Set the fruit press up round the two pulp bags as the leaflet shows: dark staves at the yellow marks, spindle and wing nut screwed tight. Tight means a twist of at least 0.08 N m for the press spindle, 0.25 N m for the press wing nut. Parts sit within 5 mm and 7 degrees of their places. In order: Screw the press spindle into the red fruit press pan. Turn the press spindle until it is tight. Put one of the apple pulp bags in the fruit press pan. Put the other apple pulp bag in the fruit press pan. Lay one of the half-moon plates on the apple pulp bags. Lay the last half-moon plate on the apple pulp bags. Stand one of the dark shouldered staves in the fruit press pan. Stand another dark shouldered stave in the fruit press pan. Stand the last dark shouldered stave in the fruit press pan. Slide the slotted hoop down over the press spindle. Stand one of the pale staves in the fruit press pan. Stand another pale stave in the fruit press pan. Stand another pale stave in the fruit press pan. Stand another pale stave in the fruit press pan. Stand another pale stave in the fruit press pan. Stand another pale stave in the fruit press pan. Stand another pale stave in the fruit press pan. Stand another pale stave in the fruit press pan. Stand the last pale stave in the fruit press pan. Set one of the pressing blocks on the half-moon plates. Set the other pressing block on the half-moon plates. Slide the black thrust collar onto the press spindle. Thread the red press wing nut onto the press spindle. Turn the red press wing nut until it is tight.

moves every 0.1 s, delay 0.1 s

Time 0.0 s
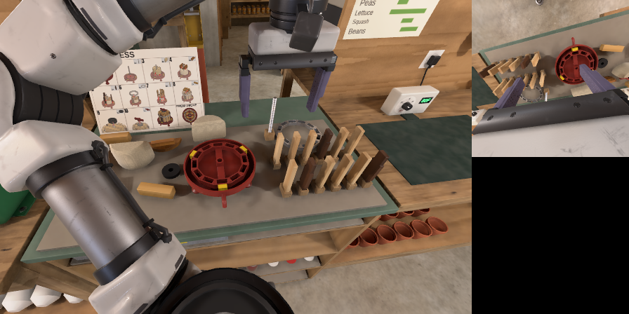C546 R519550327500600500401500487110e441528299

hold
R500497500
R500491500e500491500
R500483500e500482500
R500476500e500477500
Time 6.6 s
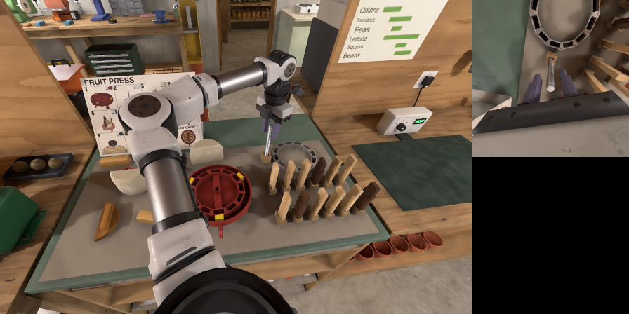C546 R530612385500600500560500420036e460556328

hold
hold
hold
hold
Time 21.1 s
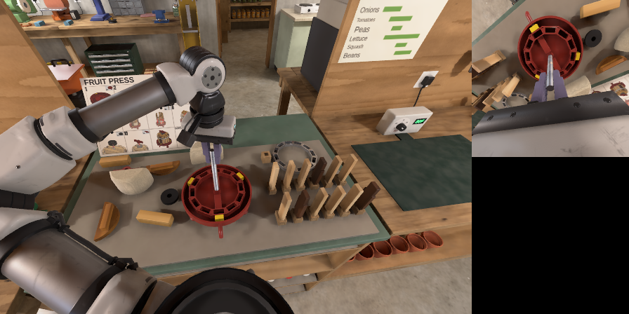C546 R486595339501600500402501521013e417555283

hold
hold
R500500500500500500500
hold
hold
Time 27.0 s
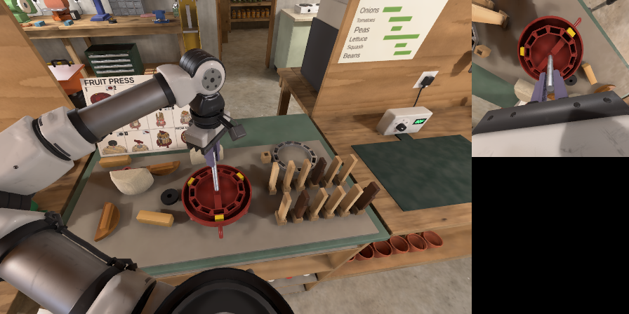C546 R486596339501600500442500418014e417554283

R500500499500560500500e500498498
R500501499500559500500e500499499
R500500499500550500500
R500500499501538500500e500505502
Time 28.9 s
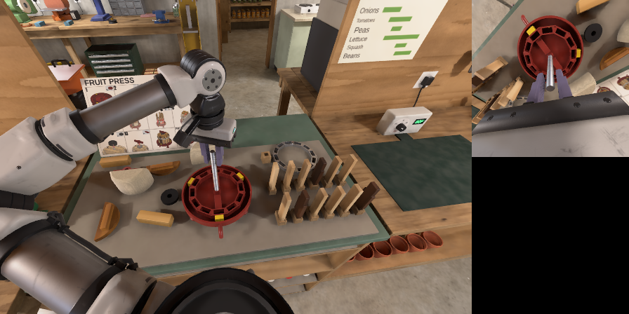C546 R486597339501600500403501526024e417555283

R500500499500446500500
R500500500501441500500
R500500500501440500500e503485493
R500500500500440499500e502492496
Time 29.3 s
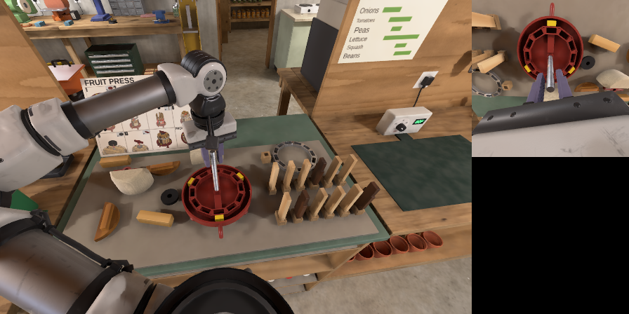C546 R486597339500600500413500451024e418547280

R500500500500440499500e500499499
R500500500500440499500e500501500
R501500500500441500500e500500501
R500500500500441500500e500502502
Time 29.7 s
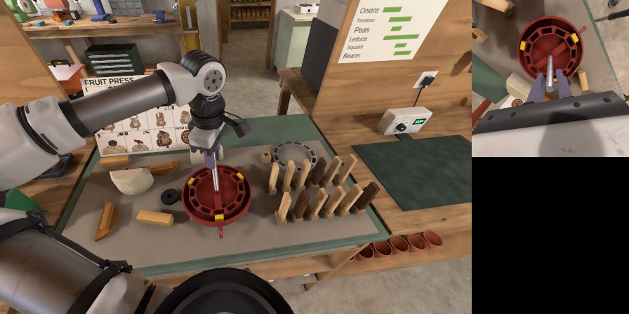C546 R486597339501600500480500402024e418545279

R500500500500440500500e500498499
R500500500500440499500e499501499
R500500500501440499500e500500499
R500500500501440500500e500501500
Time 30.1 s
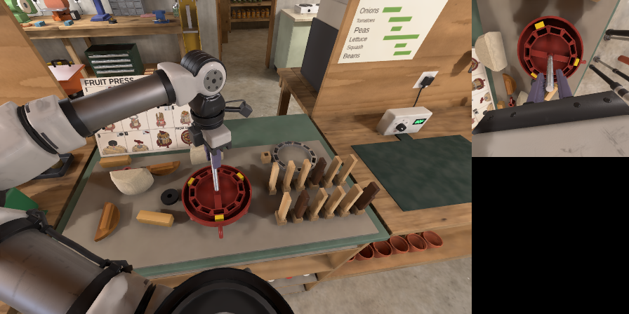C546 R486597339501600500562500421024e418545279

R500500500500440500500e500501501
R500500500500440499500e501498499
R500500500500440499500e500501500
R500500500500440500500e501498500
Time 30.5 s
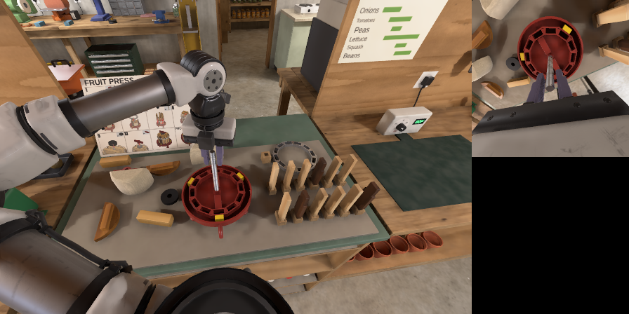C546 R486597339501600500599499485024e418545279

R500500500500441500500e500500501
R500500500500441500500e500499500
R500500500500440499500e500499499
R500500500500440499500e500502501
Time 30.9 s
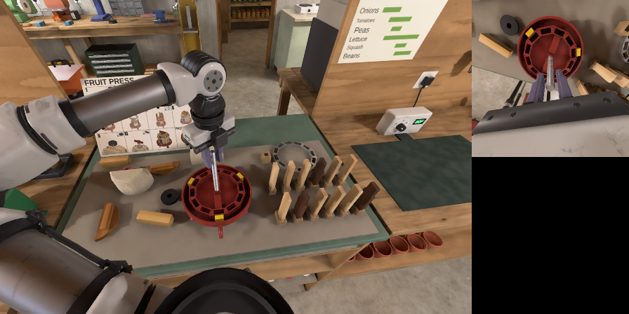C546 R486597339500600500568500573024e418545279

R500500500500448500500e500500500
R500500500500460500483
R500500500500475500500
R500500500500489500500
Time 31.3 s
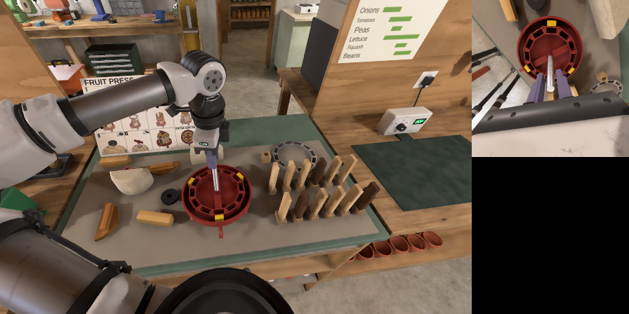C546 R486597339501600500507500600024e419544278

R500500500500497500500
hold
hold
hold
R500500500500515500500
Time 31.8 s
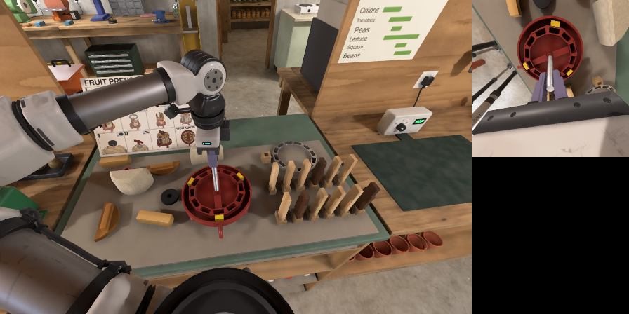C546 R486597339501600500501500600013e419542278

R500500499500539500500e494521508
R500500499500555500500
R500500499500559500500
R500500499500560500500
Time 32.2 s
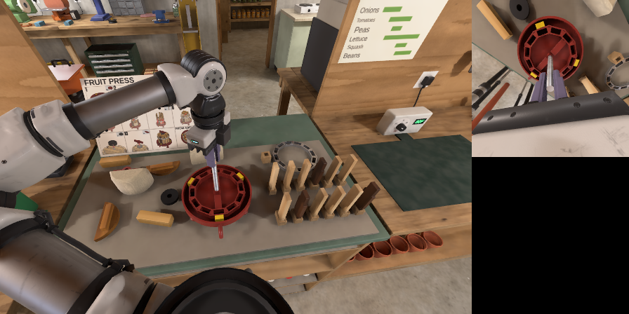C546 R486597339500600500555500584013e418549280

R500500500500560500500e498510504
R500500500500560500500e499504501
R500500500500560500500e500499499
R500500500500560500500e500497498
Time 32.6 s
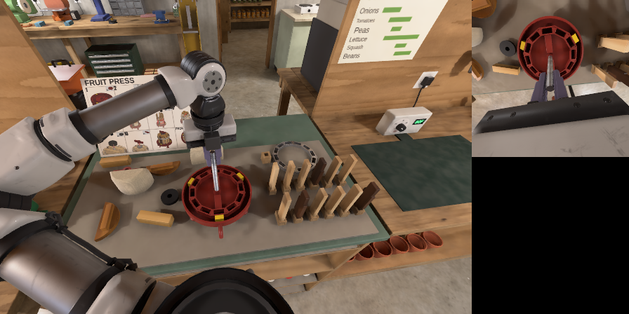C546 R486597339500600500599500512013e417554283

R500500499500560500500e500499499
R500500500500560500500e500500500
R500500500500560500500e500502501
R500500500500559500500e500498499
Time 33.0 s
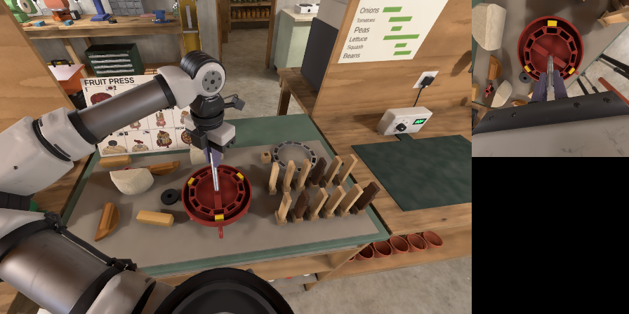C546 R486597339501600500574499432013e417554282

R500500500500560501500e499503501
R500500499500560501500e500498499
R500500499500560501500e500503502
R500500499500560501500e500498499
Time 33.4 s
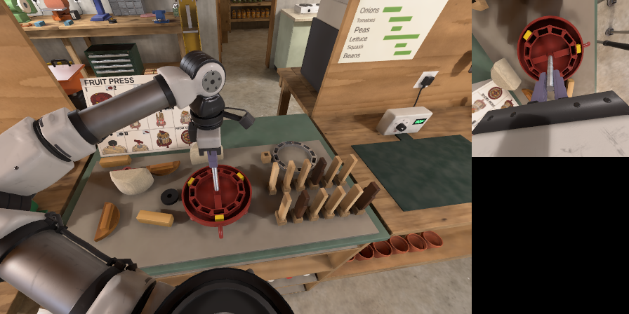C546 R486597339501600500507500400013e417554283

R500500499500560501500e500499500
R500500499501560501500e500497498
R500500499501560501500e500502501
R501500499500560500500e500498499
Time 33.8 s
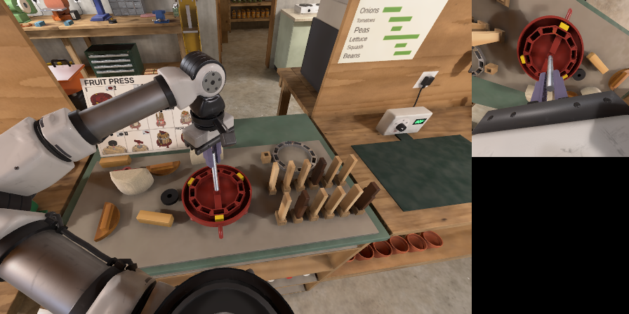C546 R486597339501600500429500430013e417554283

R500501499500560500500e500497498
R500501500500553500500e500497498
R500501500500542500500
R500501500500526500500
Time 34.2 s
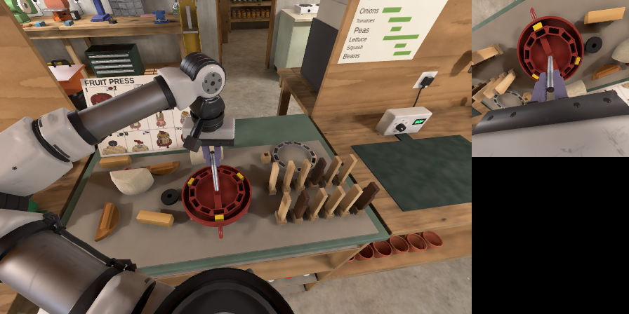C546 R486597339501600500401501511014e416554282

R500501500500512500500
hold
hold
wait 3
R500501500500509500500
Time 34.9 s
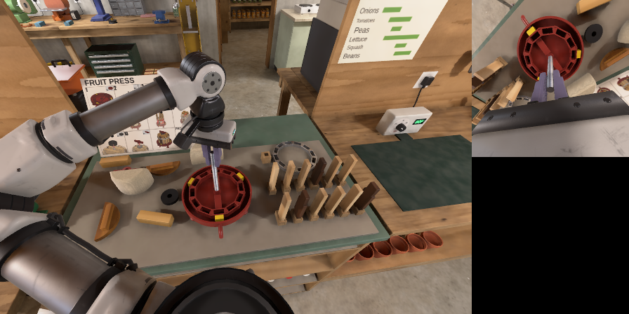C546 R486597339501600500404501527013e416556283

R500501500500518500500
R500501501500518500500
R501501500500514500500
hold
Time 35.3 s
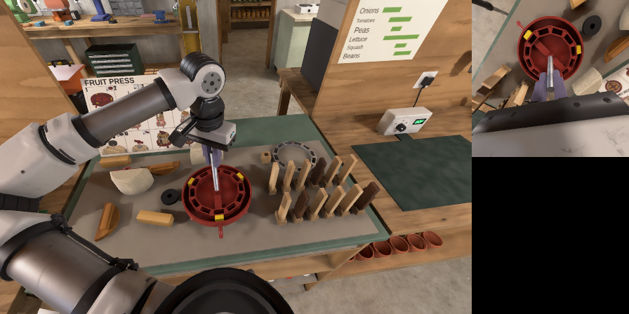C546 R486597339501600500409501542013e416558284

R500501500500504500500
hold
hold
hold
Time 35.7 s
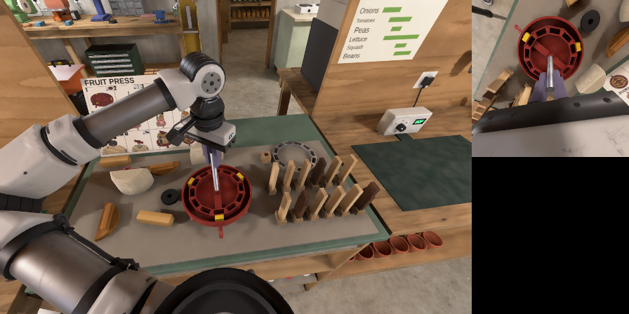C546 R486597339501600500413501550013e416559284

R501501500500500500510
hold
hold
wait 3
R502500506500499500500e503495504
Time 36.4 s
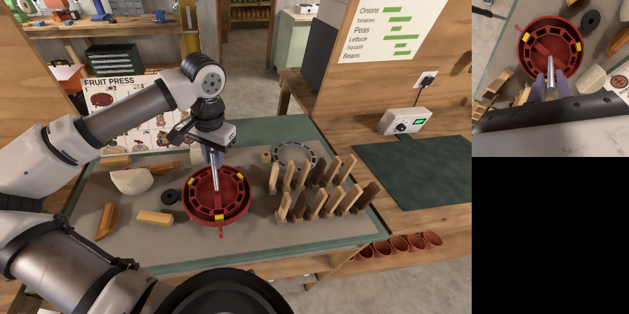C546 R486598339501600500413501550023e416559284

R507502517500497500500
R511504527500489499540
R511505533500478498540
R509505532501469496532
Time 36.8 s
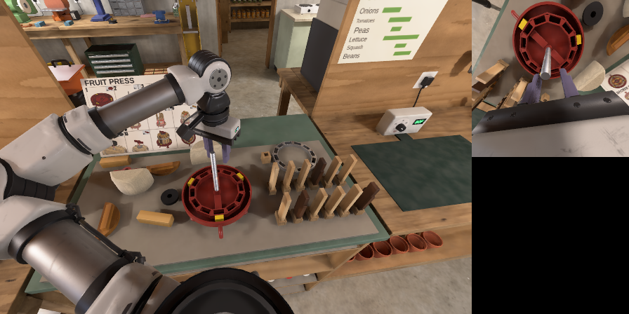C546 R489599347502600500408502540045e419558289

R507504527501464496500
R504504524500463495500
R502504522499463495500
R500504521498463495500
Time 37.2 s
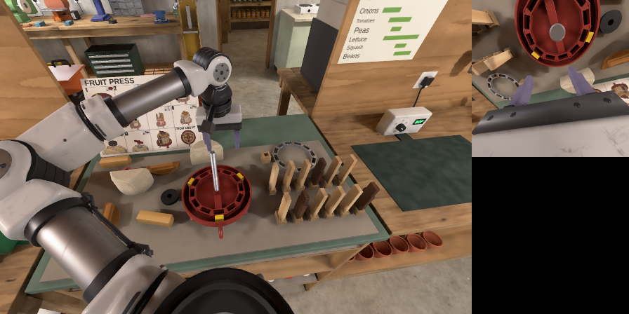C546 R492601358507600501401507490070e423556295

R499504520498462495500
R497504520498463495500
R495504519497463494500
R494503518496463494500
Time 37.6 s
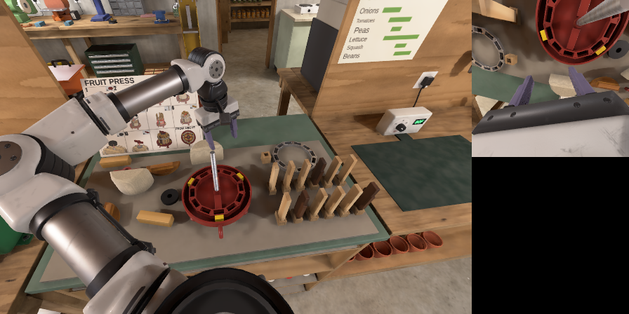C546 R491603366513599503421512440070e424555297

R492504518496463494500
R491503517495463494500
R489504516494463494500
R487504515494464494500e500496498
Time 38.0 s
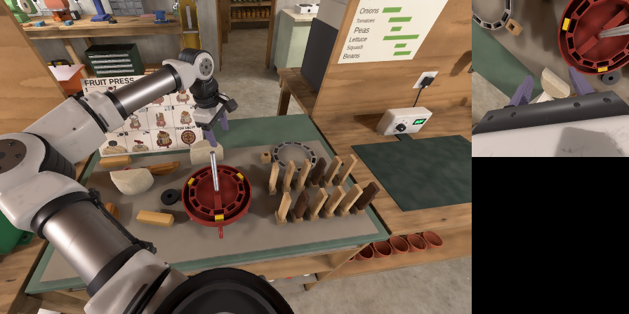C546 R488604374519598504464511407070e424554297

R484505515494464494500
R478507516494467495500
R472511517495474496500
R468517517497483497500
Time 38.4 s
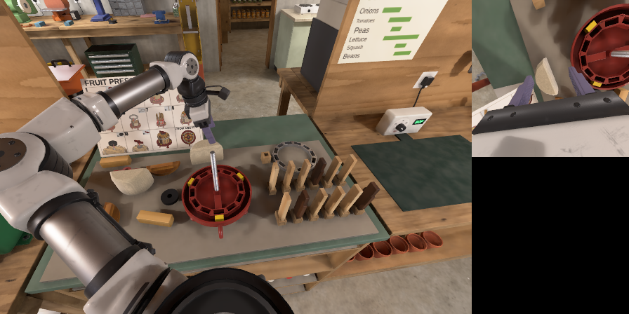C546 R480607380524597505513502401070e424554297

R465525515
R472527511
R485523505500500500500
R496514501
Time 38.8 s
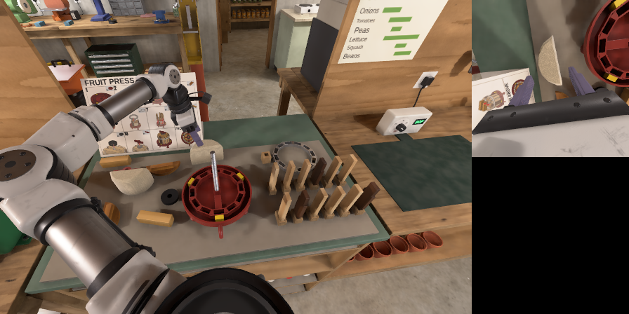C546 R468617386526596506523500403070e423560297

R499506500
hold
hold
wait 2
R499507500
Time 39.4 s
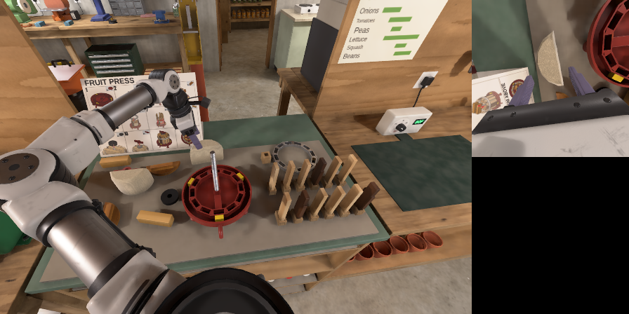C546 R468619386526596506524500403070e422562297

R499516501
R499522501
R499522501
R499518500
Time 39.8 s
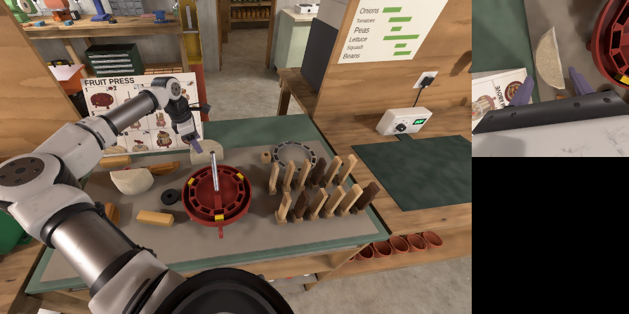C546 R467626386526596506524500403070e422564297

R500512500500500501500
hold
hold
hold
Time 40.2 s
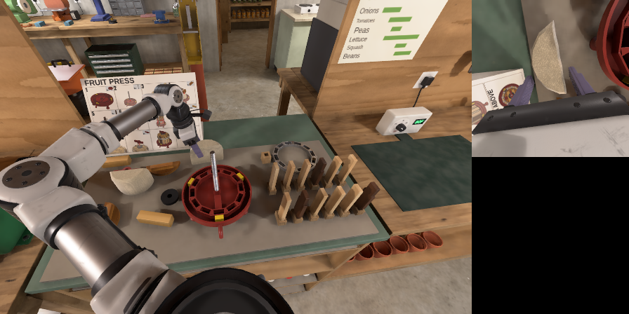C546 R467630386525597506524500403070e422567298

R500500500500500500467
hold
hold
hold
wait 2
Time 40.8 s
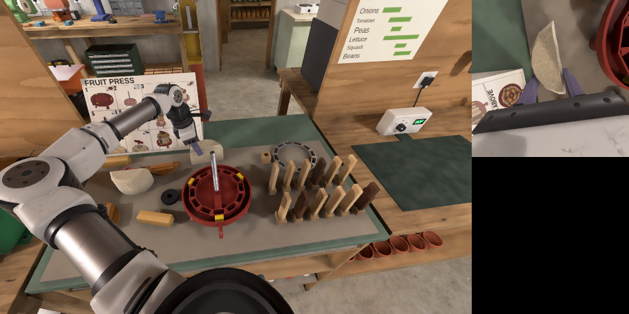C546 R467630386525597506524500403048e422567298

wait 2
R500493500
R500484499
R500469492
R499458484500497500500
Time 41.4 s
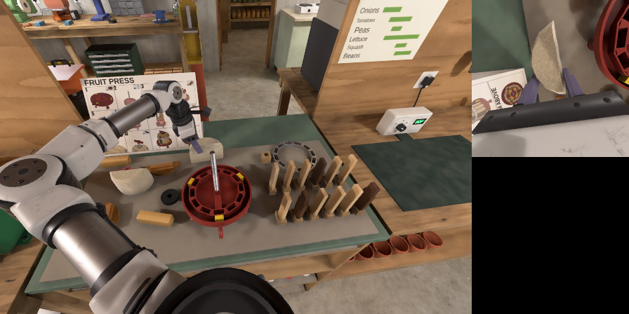C546 R467626386525597506524500403047e422565297

R499458474499489500500
R499466466498479501500
R500476464497471502500
R500482465498466503500e494474466
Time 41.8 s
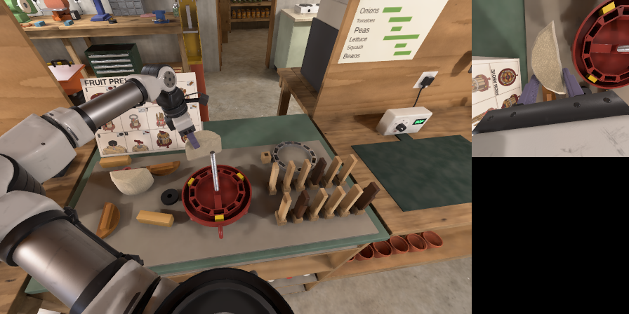C546 R467612376522597508539499408047e419555288

R501487467499463502500e494484468
R502489467499463501500e492495470
R504490467500463500500e491502473
R505490468502462500500e492503474
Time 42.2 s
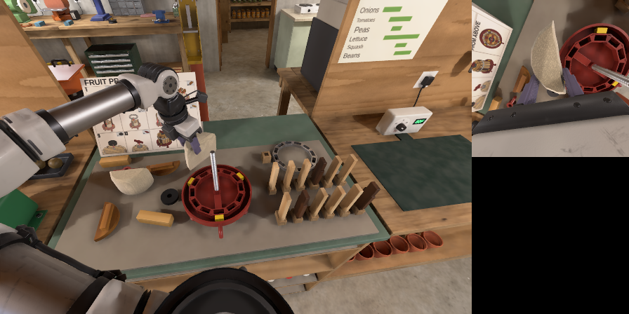C546 R467605361511598516583500444047e416547274

R505491468503462500500e493505477
R507492467503464499500e496498476
R510494464504468498500e498495475
R512497462504475498500e496503477
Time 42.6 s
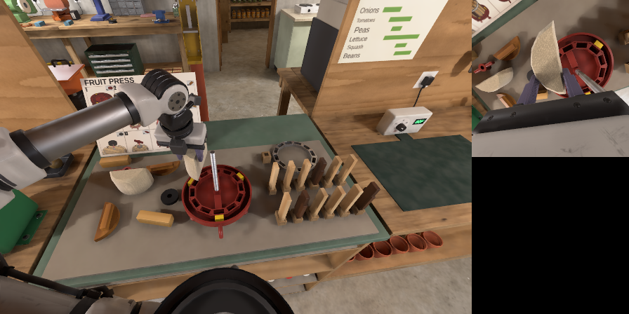C546 R469602347500597523600501494047e413548263

R513505464502485499500e495508482
R511513470
R508517482
R504515492
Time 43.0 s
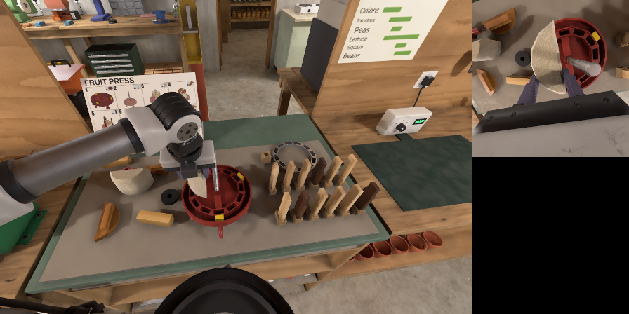C546 R474605333497597526599500513047e412549255

R501509498
hold
hold
hold
R500499500501500500500
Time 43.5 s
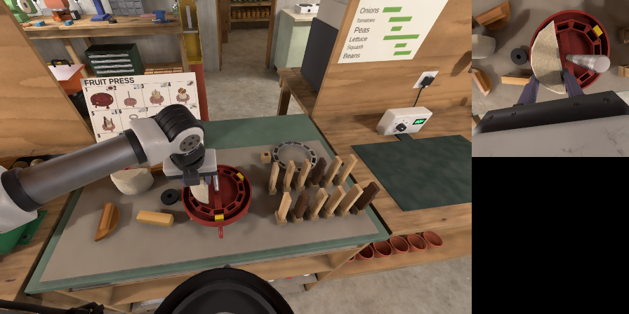C546 R475609332497597525599500512047e411551255

hold
hold
hold
R506501501
R510504501500499499500
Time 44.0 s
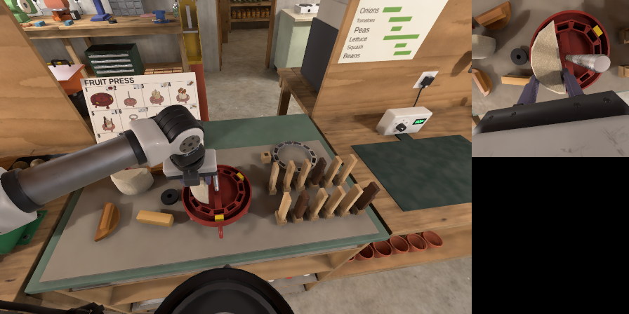C546 R475609332497597526599500512047e411551254

R509511501
R503515500
R500516499501500500500
R499514499
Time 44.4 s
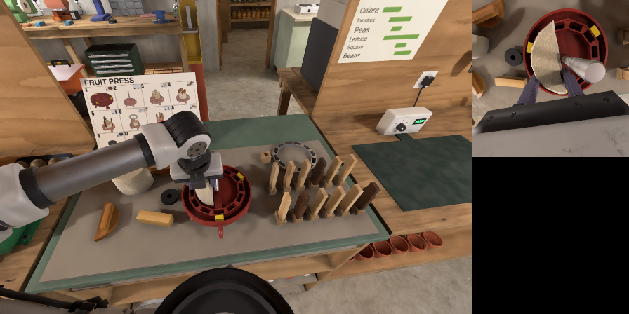C546 R478613332498597525599499513047e411551258

R500508500
hold
R500501500
hold
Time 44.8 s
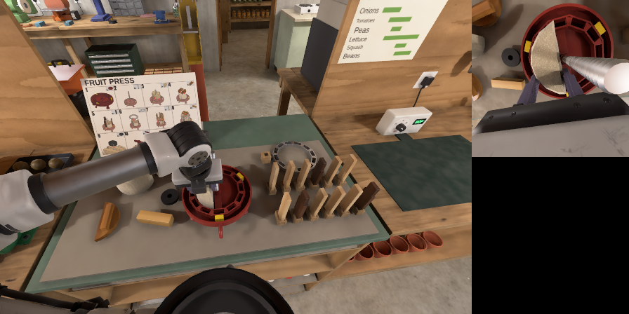C546 R478617333497597526599499513047e411553259

R500499500
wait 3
R500500500500500500511
hold
hold
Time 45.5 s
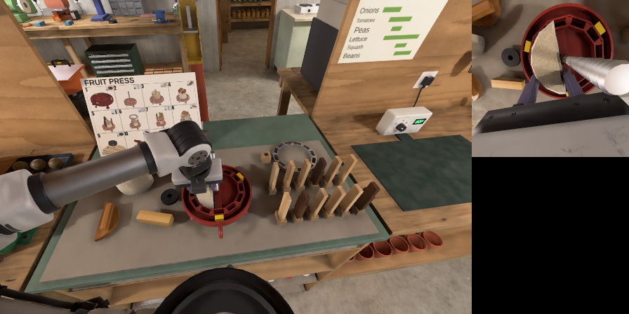C546 R478617332497597526599499513047e411553258

hold
R500499500
R501486496
R501469492
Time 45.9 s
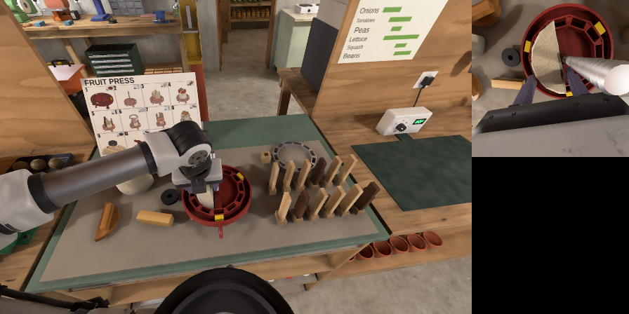C546 R478617332497597526599499513058e411553258

R494467494
R484477501499502500500
R472488508498510500500
R462493511497519501512
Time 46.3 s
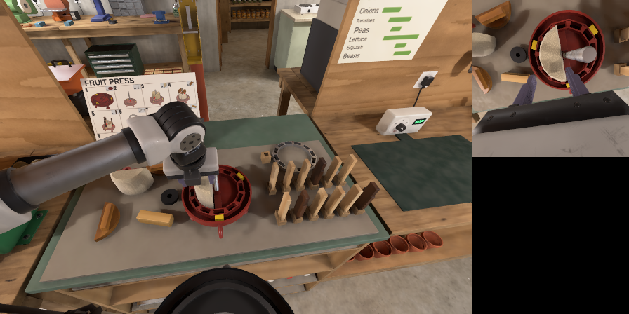C546 R476606331497597526599499513058e411550253

R458497512496526501500
R461500511496531501500
R464502510497534501500
R464502510498535501500
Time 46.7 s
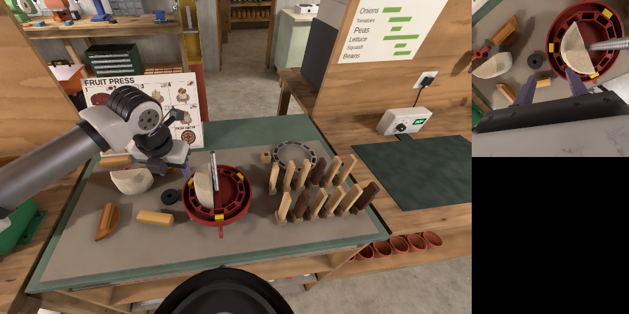C546 R459604336505598521597500478058e409559248

R464502510498535500500
R465503510499535500500
R465504510500535499500
R464504510501534498500
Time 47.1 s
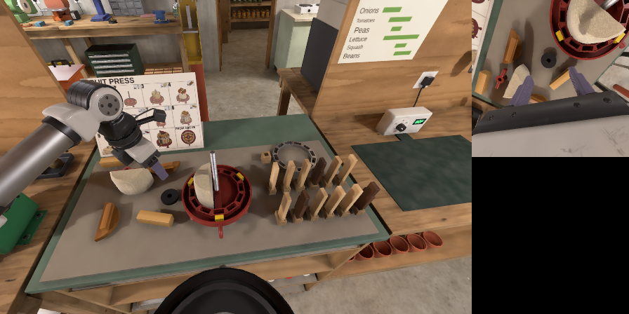C546 R446604339513598514579499438070e407567249

R463504511502534498500
R462506511502534497500e500507514
R459509512502529498500e501496513
R455511513502521498500e501497515
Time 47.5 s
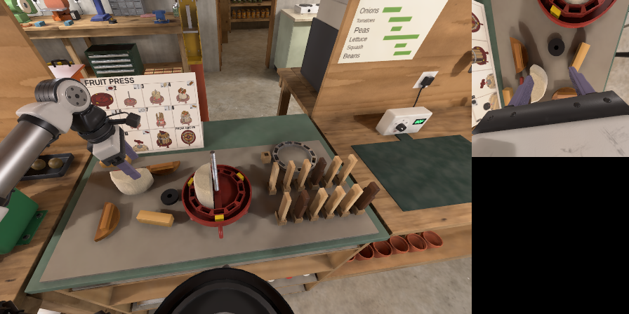C546 R431606344522597508540498408070e407573254

R457517512502511499500
R463523511501504500500
R476523508
R489517504
